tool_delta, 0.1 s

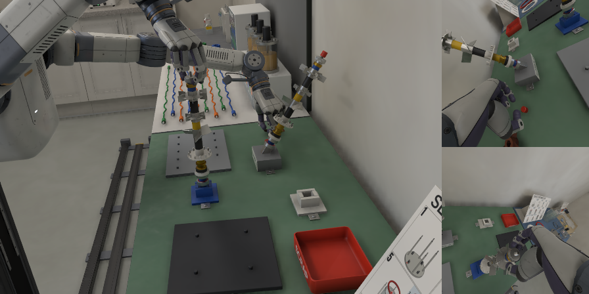R -95 290 992, 0 100 0, 68 0 -74, 34, tips 15 21 124, 24 71 125, 7 69 125, -10 41 63, -21 39 57. L 99 571 1270, 0 100 0, -41 0 91, 9, tips 17 -30 107, 18 -64 108, 7 -43 74, -10 -40 66, -21 -39 59. Camera 612, -4 43 90, 100 9 0

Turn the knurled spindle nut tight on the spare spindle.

R499500500500500472498t500501500i500499500m500500500r500500502l500500502 L500500500500500500501t500500500i500500500m500500500r500500499l500501501
